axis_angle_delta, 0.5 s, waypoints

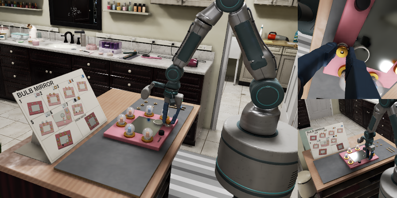R 395 196 61, 7 4 -100, 86 50 8, 25. Base. Camera -321 1061 609, 65 -67 -37, -70 -71 6

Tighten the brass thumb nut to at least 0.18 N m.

position: -0.1 -1.1 0.0; rotation: 0.01 0.00 -1.00 61.4; gripper: 1.5
base: 0.0 0.0 0.0
